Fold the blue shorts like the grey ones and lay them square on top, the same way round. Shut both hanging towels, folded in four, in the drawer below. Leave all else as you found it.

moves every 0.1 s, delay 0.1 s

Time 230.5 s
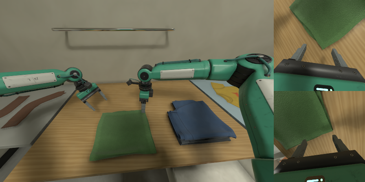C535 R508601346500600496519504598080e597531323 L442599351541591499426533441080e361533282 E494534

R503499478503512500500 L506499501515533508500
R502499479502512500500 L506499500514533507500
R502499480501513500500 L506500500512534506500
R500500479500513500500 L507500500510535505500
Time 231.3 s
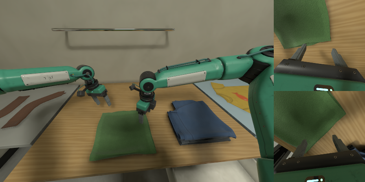C535 R508602328500600501555500584080e598525320 L447600352523597498415521548080e368535290 E494534

R492501479500512500500e490495502 L510501500507536504500
R491502480500513500500 L510501501507536504500
R490502481500513500500 L510501500507536504500e512499510
R490502482500513500500 L511501501507537504500
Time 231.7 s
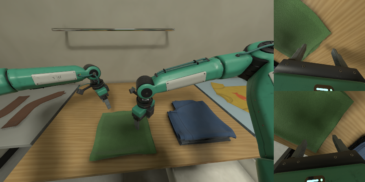C535 R504603319500600500570500571080e593522320 L452600353515599498452509587080e373535295 E494534

R490502482499513500500 L512500501507537504500
R490502483499513500500 L513501500505537503500
R490503485500513500500 L514503498503537502500
R488504485500513501500 L515504497502537502500
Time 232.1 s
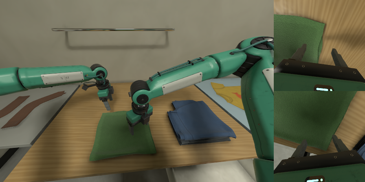C535 R500604312501600500583499556080e586519321 L457601353509600500506499600080e378537299 E494534

R487504485500513501500e482493502 L516504496502537502500e514504512
R487504486500512500500 L517506496502537502500e514504511
R486504486500512500500 L518507495502537502500e516506512
R485505486500513500500 L519508493501537502500e516508512
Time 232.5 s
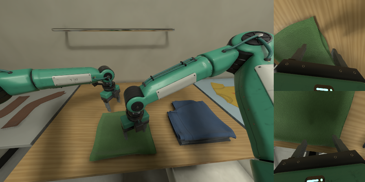C535 R494606306500600500592500539080e577516322 L464604352505600499559498581080e384539304 E494534

R484506487500513500500 L520508493501537502500e516509512
R483506488500513500500 L521509493501538501500e516507511
R483506489500513500500 L521509493502536501500
R487505491500510500500 L517508493502529501500
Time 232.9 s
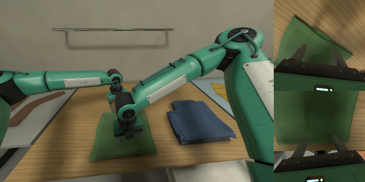C535 R487609301501600500598499519080e566514322 L473608349502600499593499536080e391541309 E494534

R491504493500507501500 L513505495501521501500
R495502496 L507502497500511501500
R499500499500501500500
R500499499 L500499499500500500500
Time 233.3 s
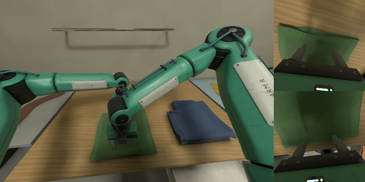C535 R483611299500600500599500511080e562514323 L477610348500600500599500511080e393543310 E494534

L500499499
hold
hold
R501503500 L501503499
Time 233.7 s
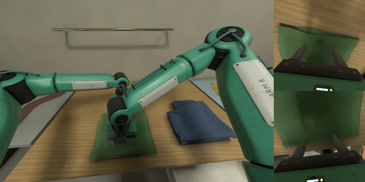C535 R483611299500600500599500510080e562514323 L477610348500600500599500511080e393543310 E494534

R501507500 L500507499
R500511499 L500512499
R500514498 L500515499
R500516499 L500516499
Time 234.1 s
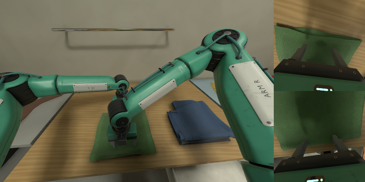C535 R483615299500600500599500511080e561517324 L477615348500600500599500511080e393545311 E494534

R500516499 L500515499
R500513499 L501513499
R501509499e497504502 L501509500
R501504499e499501501
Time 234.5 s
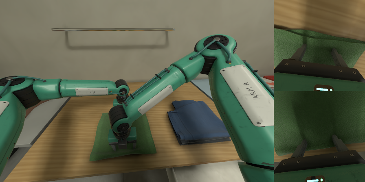C535 R483621299500600500599500510080e559520325 L477621348500600500599500511080e394548312 E494534

Re500501501 L500501499
hold
hold
R501502499500500500497 L500501499500500500497
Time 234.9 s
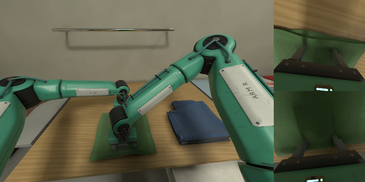C535 R483621299500600500599500511080e558519326 L477621348500600500599500511080e394549312 E494534

hold
R501501499500500500497 L500501499500500500497
hold
R500501499499500500497 L500501499500500500497
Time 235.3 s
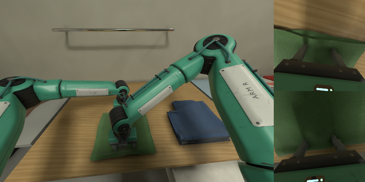C535 R483621299500600500599500510075e558519326 L477621348500600500599500511074e393549312 E494534

hold
R500502499500500500497 L500501499500500500497
hold
R501501499500500500497 L500501499500500500497
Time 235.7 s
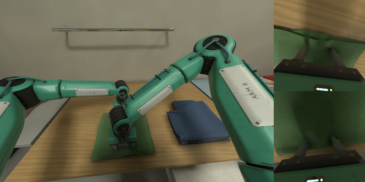C535 R483621299500600500599500510070e558520326 L477621348500600500599500511069e393549312 E494534

hold
R501501499500500500497 L500501499500500501497
hold
R500502499500500500497 L500501499500500500497
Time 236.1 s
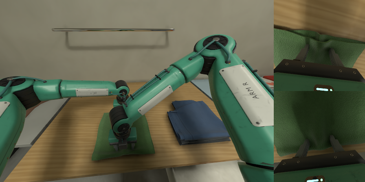C535 R483621299500600500599500510065e558520326 L477621348500600500599500511063e394549312 E494534

hold
R500501499500500500497 L500501499499500500497
hold
R501501499500500500497 L500501499500500500497
